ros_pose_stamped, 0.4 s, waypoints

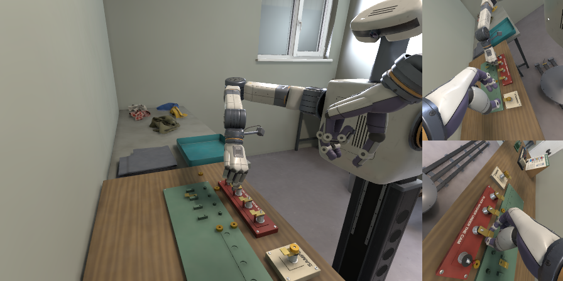R 453 -133 64, 18 -16 -97, 11 98 -14, 5, tips 16 32 125, 16 60 126, 6 44 68, -10 41 61, -21 40 55. L 380 180 293, 0 0 -100, -23 97 0, 25, tips 15 -27 124, 24 -67 125, 6 -67 125, -10 -40 66, -21 -39 59. Base. Camera 740 439 457, -32 -88 -35, -94 34 0
right_pose: {position: {x: 0.4533, y: -0.1327, z: 0.0636}, orientation: {x: 0.048, y: 0.991, z: -0.077, w: 0.095}}
right_gripper: {position: 0.0046}
right_thumb: {thumb_x: 0.0161, thumb_y: 0.0323, thumb_z: 0.1250}
right_index: {index_x: 0.0160, index_y: 0.0600, index_z: 0.1262}
right_middle: {middle_x: 0.0064, middle_y: 0.0439, middle_z: 0.0677}
right_ring: {ring_x: -0.0098, ring_y: 0.0408, ring_z: 0.0607}
right_little: {little_x: -0.0213, little_y: 0.0402, little_z: 0.0549}
left_pose: {position: {x: 0.3796, y: 0.1797, z: 0.2927}, orientation: {x: -0.114, y: 0.993, z: 0.002, w: 0.002}}
left_gripper: {position: 0.0250}
left_thumb: {thumb_x: 0.0151, thumb_y: -0.0267, thumb_z: 0.1240}
left_index: {index_x: 0.0238, index_y: -0.0666, index_z: 0.1254}
left_middle: {middle_x: 0.0063, middle_y: -0.0668, middle_z: 0.1251}
left_ring: {ring_x: -0.0095, ring_y: -0.0404, ring_z: 0.0658}
left_little: {little_x: -0.0215, little_y: -0.0392, little_z: 0.0594}
base: {forward: 0.0000, left: 0.0000, turn_left: 0.000}

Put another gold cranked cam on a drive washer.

right_pose: {position: {x: 0.4556, y: -0.1340, z: 0.0618}, orientation: {x: 0.036, y: 0.995, z: -0.052, w: 0.076}}
right_gripper: {position: 0.0000}
right_thumb: {thumb_x: 0.0152, thumb_y: 0.0374, thumb_z: 0.1230}
right_index: {index_x: 0.0167, index_y: 0.0543, index_z: 0.1247}
right_middle: {middle_x: 0.0063, middle_y: 0.0438, middle_z: 0.0674}
right_ring: {ring_x: -0.0099, ring_y: 0.0401, ring_z: 0.0609}
right_little: {little_x: -0.0210, little_y: 0.0402, little_z: 0.0549}
left_pose: {position: {x: 0.3797, y: 0.1803, z: 0.2925}, orientation: {x: -0.114, y: 0.993, z: 0.001, w: 0.002}}
left_gripper: {position: 0.0252}
left_thumb: {thumb_x: 0.0152, thumb_y: -0.0265, thumb_z: 0.1240}
left_index: {index_x: 0.0242, index_y: -0.0673, index_z: 0.1253}
left_middle: {middle_x: 0.0063, middle_y: -0.0673, middle_z: 0.1250}
left_ring: {ring_x: -0.0095, ring_y: -0.0405, ring_z: 0.0653}
left_little: {little_x: -0.0213, little_y: -0.0392, little_z: 0.0594}
